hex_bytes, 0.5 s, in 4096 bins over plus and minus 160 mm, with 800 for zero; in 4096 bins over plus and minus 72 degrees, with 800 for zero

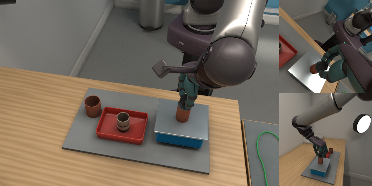R 126 464 426, -1 100 -1, -3 1 100, 24, tips 15 27 125, 24 67 125, 6 65 125, -10 43 56, -22 41 51. Camera 609, 1 72 69, 100 -2 0

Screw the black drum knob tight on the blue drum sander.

8057FE80B80480560E92F7F975E80D80086A8037FF89C8108077FA8217FB7F3826
